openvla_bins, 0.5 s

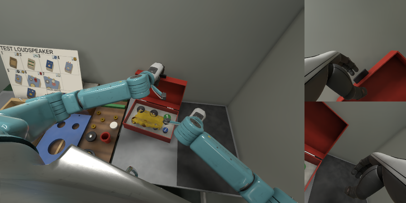R 190 97 624, 13 47 87, 62 -73 29, 35, tips 15 22 124, 21 72 125, 4 72 125. L 33 -113 652, 17 17 97, -31 95 -11, 46, tips 15 -16 124, 21 -77 125, 4 -77 125. Base. Head 24 53. Camera 719, 0 -61 -79

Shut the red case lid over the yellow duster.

128 128 128 128 128 127 93 128 128 128 128 128 128 128 128 128 133 130 155 128 128 128 121 128 128 128 128 128 128 128 128 128 128 128 128 128 128
